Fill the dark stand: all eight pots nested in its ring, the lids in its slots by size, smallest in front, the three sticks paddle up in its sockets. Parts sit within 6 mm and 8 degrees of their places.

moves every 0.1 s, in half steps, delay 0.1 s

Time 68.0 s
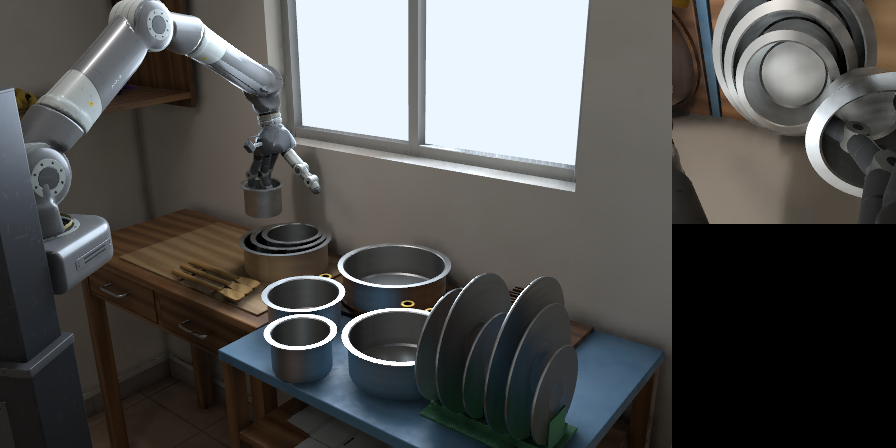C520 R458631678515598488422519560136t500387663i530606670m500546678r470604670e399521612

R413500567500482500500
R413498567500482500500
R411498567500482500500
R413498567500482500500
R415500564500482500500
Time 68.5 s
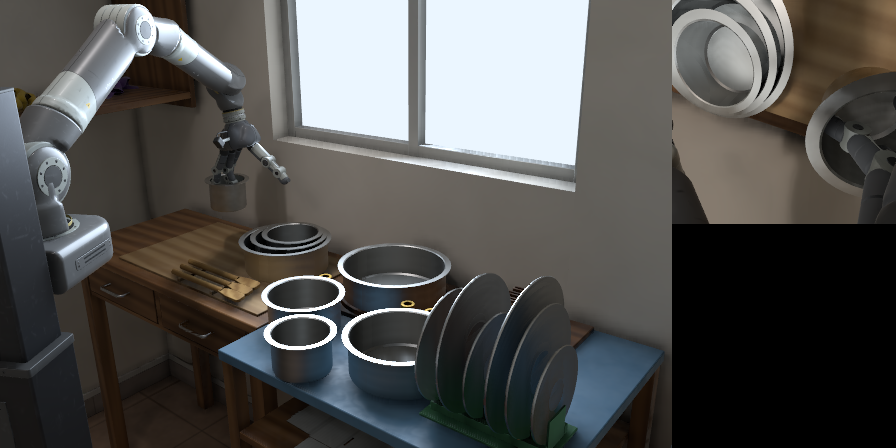C520 R434631697518598490413520546136t500387663i530606670m500546678r470604670e388525620

R413500567500482500500
R415504564500482500500
R420516560502480499500
R430530553502480499500
R447550542500488500500
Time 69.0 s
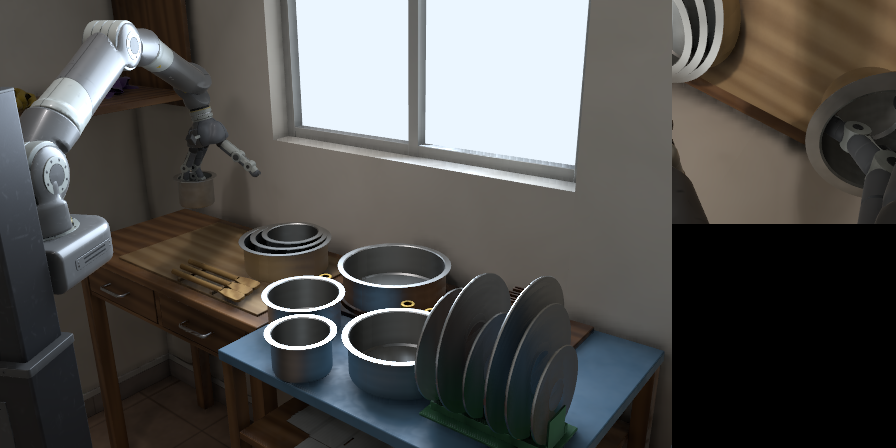C520 R412633714521598493407522529136t500387663i530606670m500546678r470604670e378534628

R462566530501496502500
R477578519
R490578508
R496560501
R500538500
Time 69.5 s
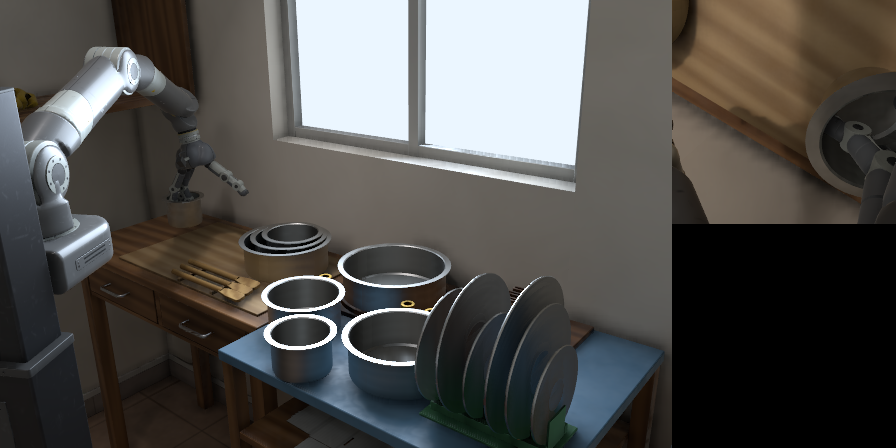C520 R404653720521598493406522526136t500387663i530606670m500546678r470604670e376548634

R500516500
hold
R500498500
hold
R500500500
R500510500500500500500
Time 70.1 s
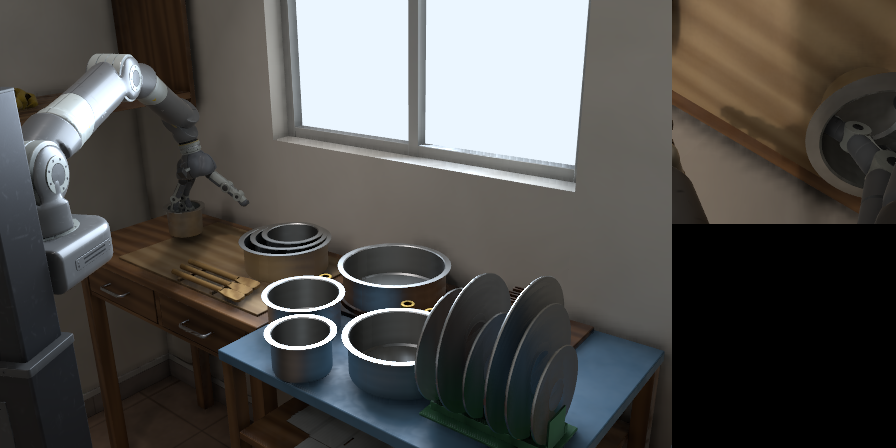C520 R404656720521598494406522526136t500387663i530606670m500546678r470604670e376549635

R502520499
R502524499
R500520500
R499510498
hold
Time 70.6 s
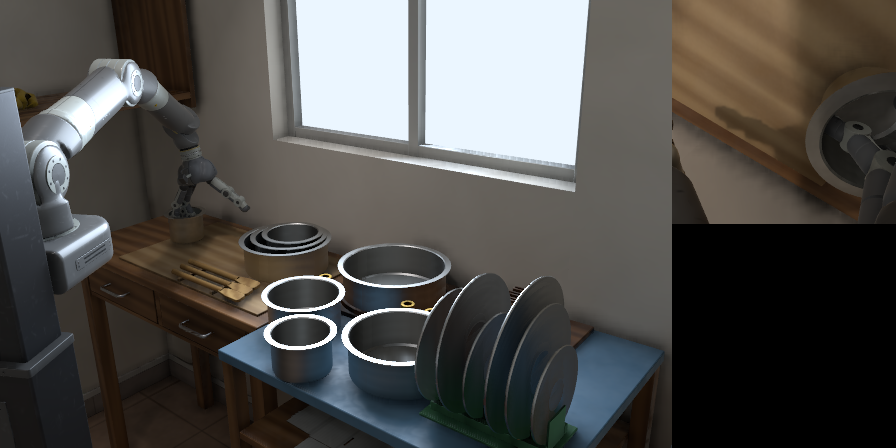C520 R404661720521598494406522526136t500387663i530606670m500546678r470604670e376552636

hold
hold
Ri500488507m500515500r500487507
Ri500484508m500516500r500484507
R500500500500500500500i500486507m500516500r500486506
Rm500507499
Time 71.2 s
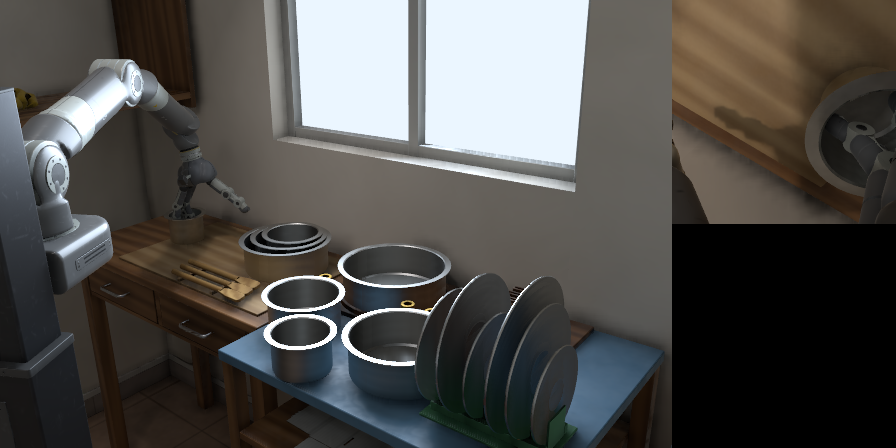C520 R404661720521598494406522526148t500387663i530595676m500558678r470592675e376552636

Rm500498500r500498501
Rm500495500
Ri500499500
hold
hold
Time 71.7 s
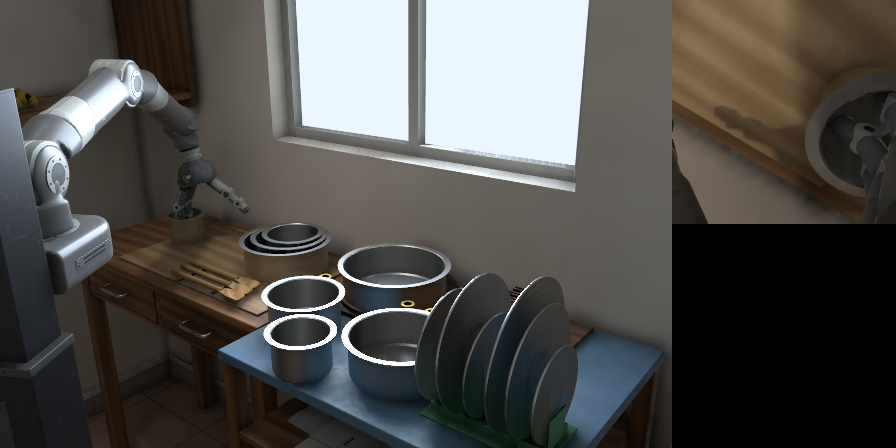C520 R404661720521598494406522526147t500387663i530591678m500557678r470589677e376552636

R500486500
R502468499
R505444496
R509430490
R521440482500504500500
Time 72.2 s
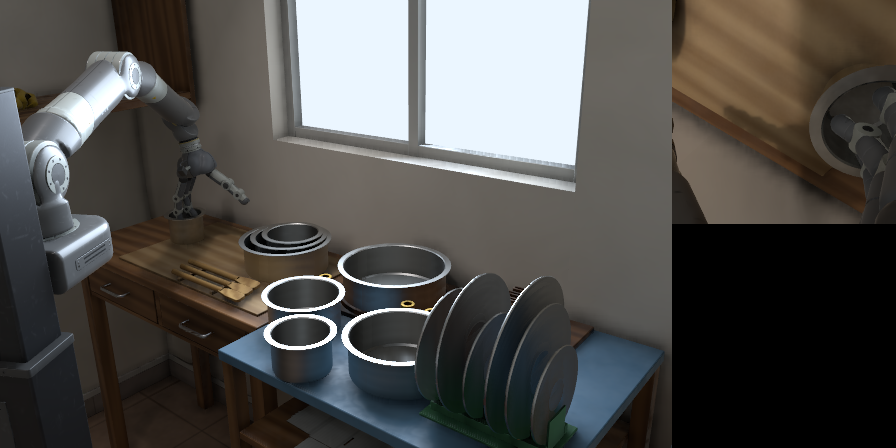C520 R405650720521598494406522526146t500387663i530590677m500557678r470589677e376545633

R536466470501510502500
R557488457501514504500
R573496442502516506500
R582498433502518506500
R586498431504520505500
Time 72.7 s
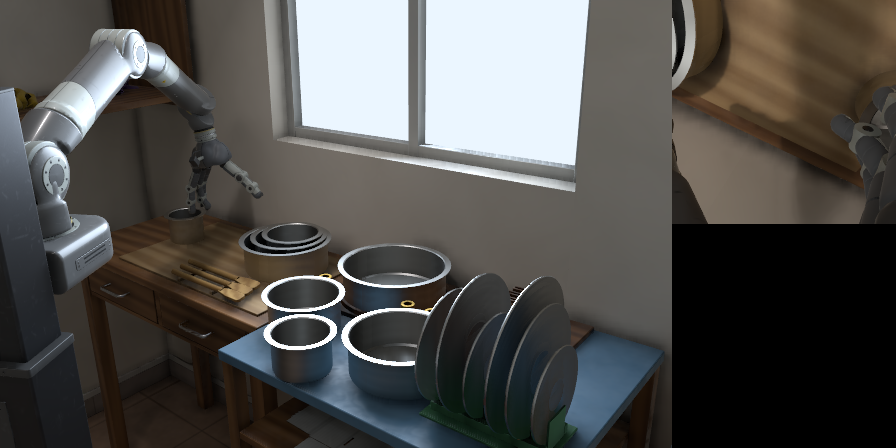C520 R421646707517598494409518538146t500387663i530591677m500557678r470589677e386533626

R586500431504520505500
R584500432502520506500
R584500432502518506500
R586500431502518506500
R586498431502520506500
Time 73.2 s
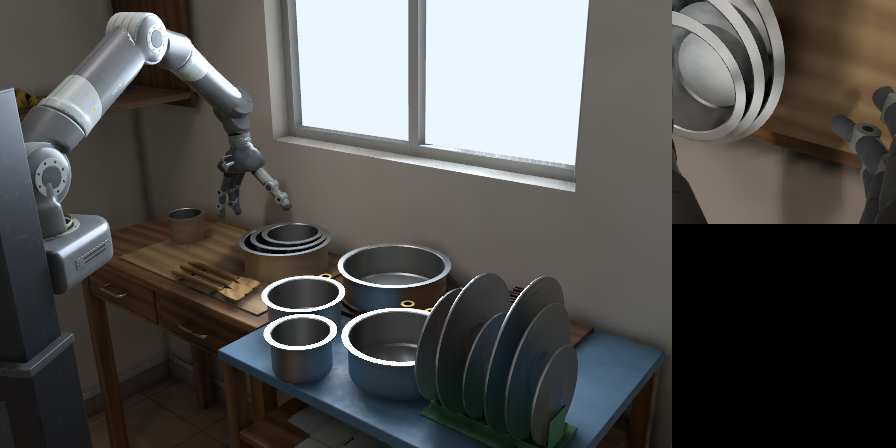C520 R447646686510599494418512556146t500387663i530591677m500557678r470589677e399526616

R586500431504520505500
R584500432504518505500
R584500432502518506500
R581498435502518506500
R573500442503516503500
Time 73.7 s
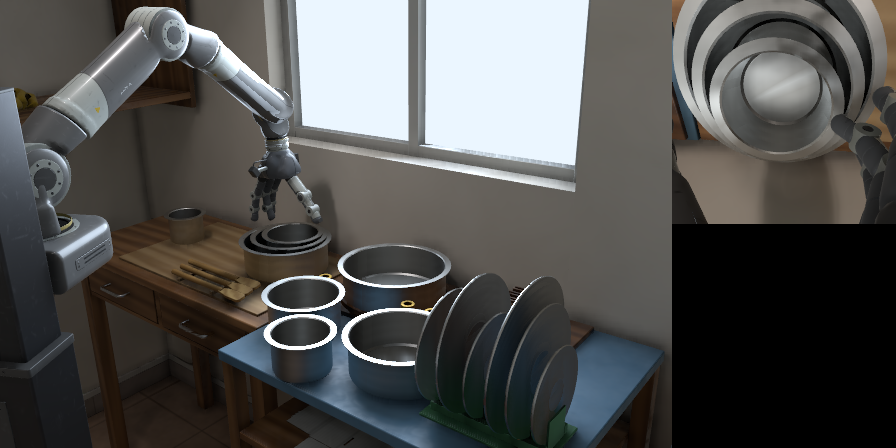C520 R467646669505600496428506569146t500387663i530591677m500557678r470589677e412525606

R553500458503512503500
R530500472501508502500
R513500489
R503500497
hold
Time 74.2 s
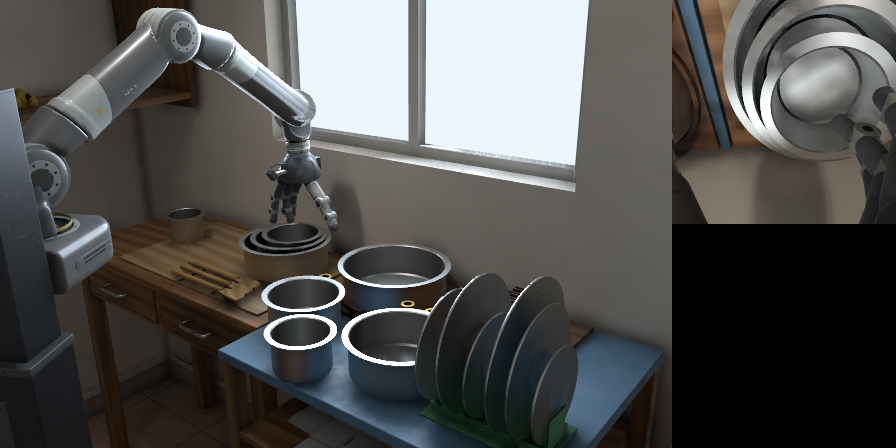C520 R476646663503600497433504574146t500387663i530591677m500557678r470588677e417525602

hold
Rt500511508i500498500m500490501r500494501
Rt500505504m500488501
Rt500499499i500498500m500490502r500494501
Rt500494496i500497500m500491502r500494501
Rt500495496i500496500m500491501r500495500
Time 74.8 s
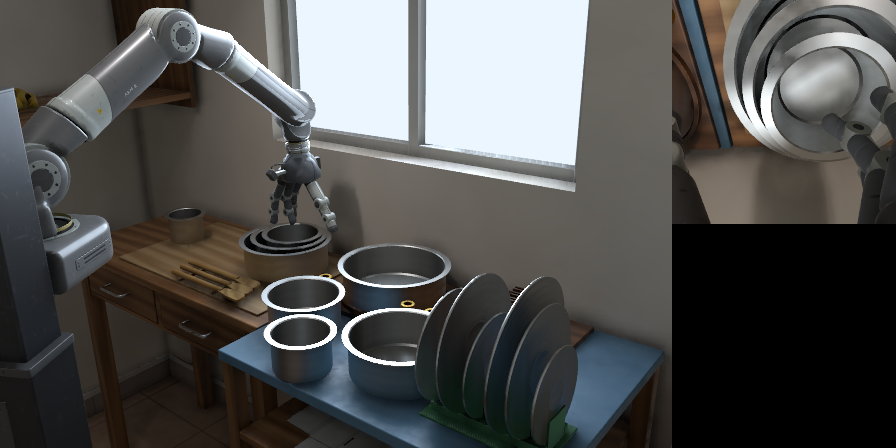C520 R476646663503600497433504574132t500391666i530588678m500546679r470582678e417525602

Ri500496500m500489500r500495500
Ri500495500m500489500r500495500
Ri500495500m500489500r500497500
Ri500494501m500489500
Ri500494500m500489499
